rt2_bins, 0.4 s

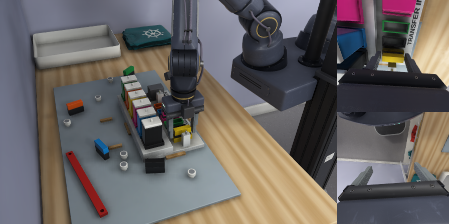R 307 26 382, 0 0 -100, 0 100 0, 110. L -57 565 55, 0 0 -100, -16 -99 0, 62. Base. Camera -651 952 644, 70 -40 -59, -50 -87 0

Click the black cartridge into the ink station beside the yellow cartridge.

0 128 128 128 128 128 128 0 126 133 176 128 128 123 111 128 128 128
